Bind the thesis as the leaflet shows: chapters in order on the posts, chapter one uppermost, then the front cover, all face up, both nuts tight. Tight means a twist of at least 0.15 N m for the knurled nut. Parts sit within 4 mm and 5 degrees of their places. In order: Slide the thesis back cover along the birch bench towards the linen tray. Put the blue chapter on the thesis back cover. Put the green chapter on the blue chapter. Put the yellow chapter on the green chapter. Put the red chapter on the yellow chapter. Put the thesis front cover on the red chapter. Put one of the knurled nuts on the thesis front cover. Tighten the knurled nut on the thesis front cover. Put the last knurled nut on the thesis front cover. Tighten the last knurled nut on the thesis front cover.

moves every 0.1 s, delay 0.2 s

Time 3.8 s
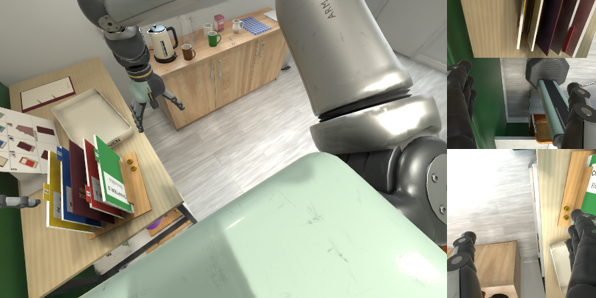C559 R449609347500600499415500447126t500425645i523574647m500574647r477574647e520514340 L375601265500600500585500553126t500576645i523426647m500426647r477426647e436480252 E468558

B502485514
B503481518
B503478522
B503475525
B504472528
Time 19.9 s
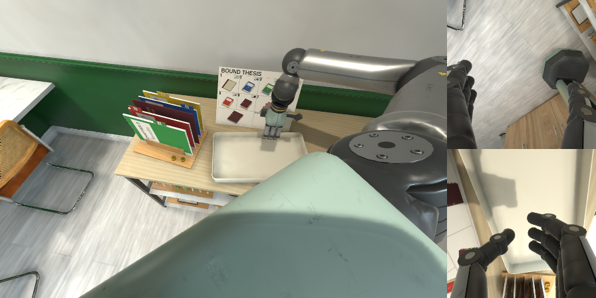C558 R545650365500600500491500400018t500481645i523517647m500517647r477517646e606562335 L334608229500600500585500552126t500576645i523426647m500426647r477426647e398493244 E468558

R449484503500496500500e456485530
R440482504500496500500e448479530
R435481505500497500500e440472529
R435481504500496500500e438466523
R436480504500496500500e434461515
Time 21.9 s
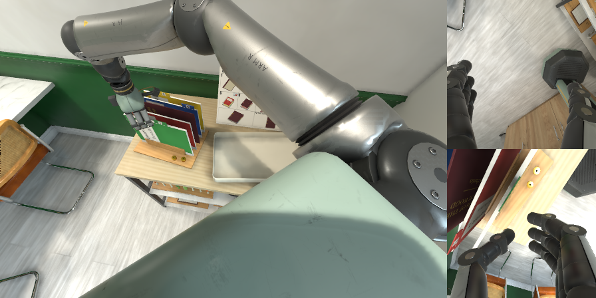C558 R426628357501600500538500408018t500481645i523517647m500517647r477517646e495536333 L335609228500600500585500552126t500576645i523426647m500426647r477426647e400493245 E468558

hold
hold
R503499499
R504500499
R504500500
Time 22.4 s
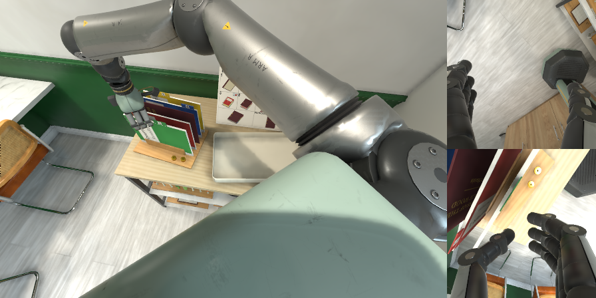C558 R426628357500600500538500407018t500481645i523517647m500517647r477517646e495536333 L335609228500600500585500552126t500576645i523426647m500426647r477426647e399493244 E468558

hold
hold
hold
B501501499
B503506493
R502499499 B506515484
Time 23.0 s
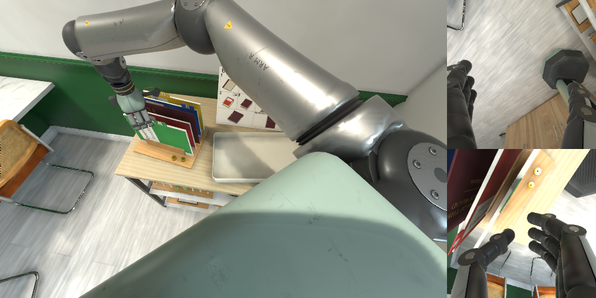C558 R426628357500600500538500407018t500481645i523517647m500517647r477517646e495536334 L335609228500600500585500552126t500576645i523426647m500426647r477426647e399493245 E468558

B510523474
B514531466
B518538458
B521545451
B524549445
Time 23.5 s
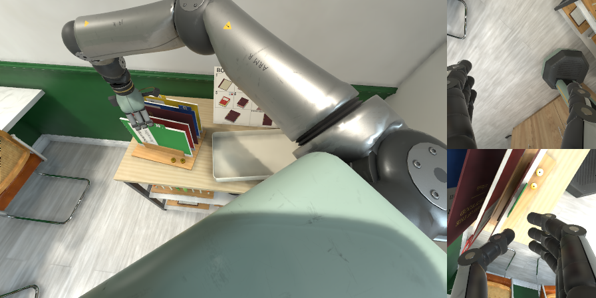C558 R426628357500600500538500407018t500481645i523517647m500517647r477517646e493536334 L334608228500600500585500552126t500576645i523426647m500426647r477426647e396493246 E468558

B526553440
B528556436
B528557434
B529558434
B528557435
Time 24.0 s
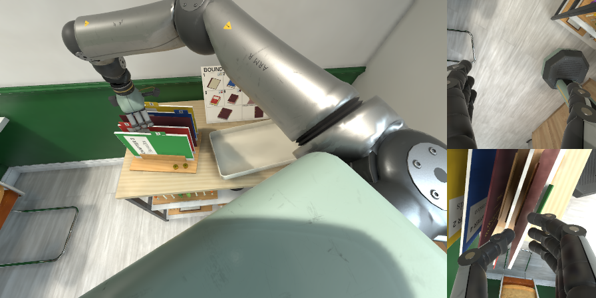C558 R426628357500600500538500407018t500481645i523517647m500517647r477517646e494536334 L335609229500600500585500552126t500576645i523426647m500426647r477426647e396493247 E468558

B527556437
B526553440
B523548446
B520543452
B517537458
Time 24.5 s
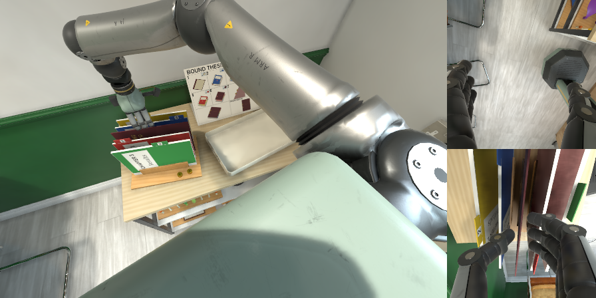C558 R427628357500600500538500407018t500481645i523517647m500517647r477517646e496536334 L335609229500600500585500552126t500576645i523426647m500426647r477426647e400493245 E468558

B514530466
B510521476
B506513485
B503506493
hold
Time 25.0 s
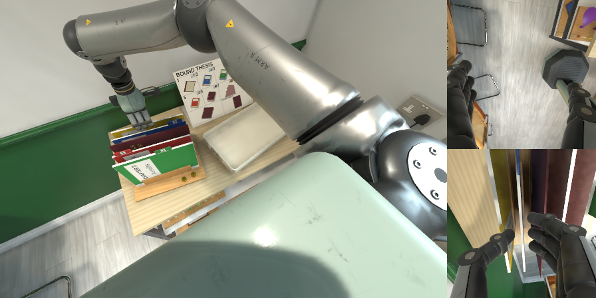C558 R427628357500600500538500407018t500481645i523517647m500517647r477517646e497535334 L336609228500600500585500552126t500576645i523426647m500426647r477426647e401493245 E468558

hold
hold
hold
hold
hold
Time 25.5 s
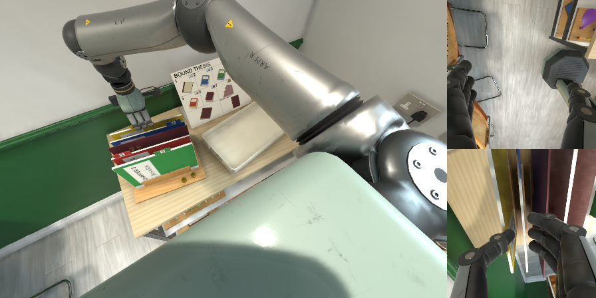C558 R426628357500600500538500407018t500481645i523517647m500517647r477517646e495536334 L335608228500600500585500552126t500576645i523426647m500426647r477426647e399493244 E468558

hold
hold
R502504498t500502500i500498500m500498500r500499500
R501510497t500503499
R500517497t500509497i500495499m500495499r500496499
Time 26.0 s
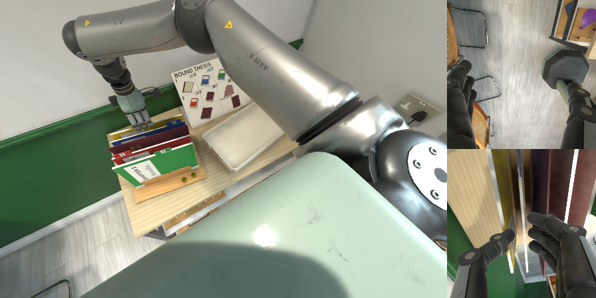C558 R426628357500600500538500407018t500481645i523517647m500517647r477517646e495536334 L335609228500600500585500552126t500576645i523426647m500426647r477426647e400493244 E468558

R500521497t500501500i500499500m500499500r500501500
R501522498t500505498i500497499m500497499r500497499
R501521499t500497501i500501500m500501500r500500501
R502516499
R503510498
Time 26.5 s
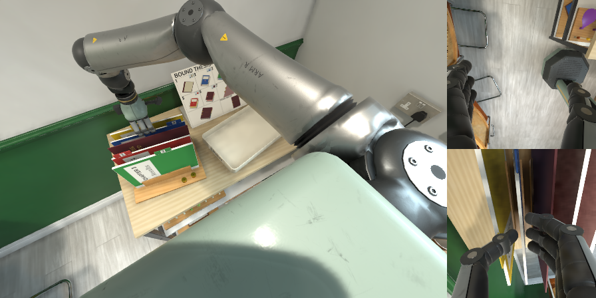C558 R426639356500600500538500407009t500487644i523513646m500513646r477514646e494543334 L335609228500600500585500552126t500576645i523426647m500426647r477426647e400493244 E468558

R502505499
hold
Rt500497502
Rm500501501
Rt500499502i500500501m500500501r500498500
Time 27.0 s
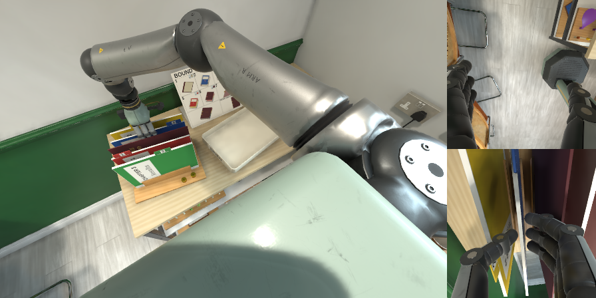C558 R425642356500600500538500407010t500486644i523513646m500514646r477514647e493545334 L335609229500600500585500552126t500576645i523426647m500426647r477426647e399493245 E468558

Rt500503501i500496501m500496501r500495500
Rt500505500m500495500r500494500
Rt500506500i500495500m500494500r500494500
Rt500506500i500494500m500494500r500494500
Rt500502499i500499499m500499499r500498499
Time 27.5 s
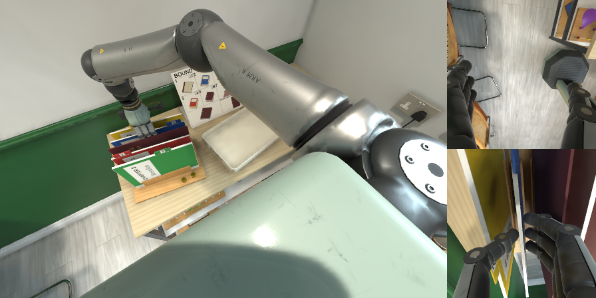C558 R426643356500600500538500407005t500488645i523511647m500511647r477510647e493545334 L335609228500600500585500552126t500576645i523426647m500426647r477426647e399493245 E468558

Rt500511494i500495497m500494497r500494497
Rt500521488i500490495m500490494r500489494
Rt500526484i500486493m500486493r500485493
hold
Ri500486494m500486494
Rr500485493
